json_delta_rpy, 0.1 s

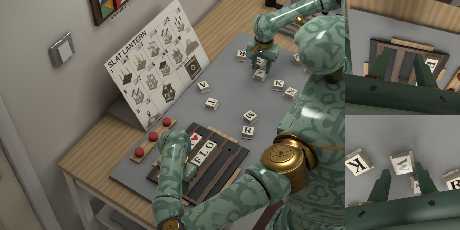R 429 -340 62, 0 -1 -100, 99 13 0, 44. L 368 290 122, 0 -1 -100, 100 -1 0, 44. Base. Camera -166 949 1457, 41 -50 -76, -81 -58 -5

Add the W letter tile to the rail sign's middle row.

{"right": {"position": {"x": 0.3, "y": 0.9, "z": -7.3}}}
